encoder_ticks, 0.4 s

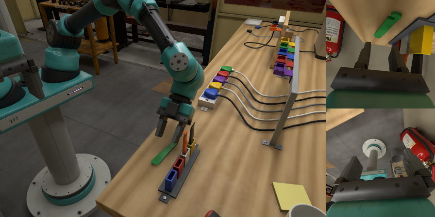R joints -11 30 79 -20 76 16, 664 -272 295, 0 0 -100, 0 -100 0, 94. L joints -9 58 64 28 51 91, 775 35 61, 10 -68 -73, 99 16 -1, 42. Camera 1043 -348 498, -48 65 -59, 80 61 1
1928,2392,2942,1817,2912,2234,94,1942,2709,2780,2367,2629,3081,42

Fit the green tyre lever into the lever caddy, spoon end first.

1928,2392,2942,1817,2912,2234,94,1950,2738,2774,2372,2606,3064,42
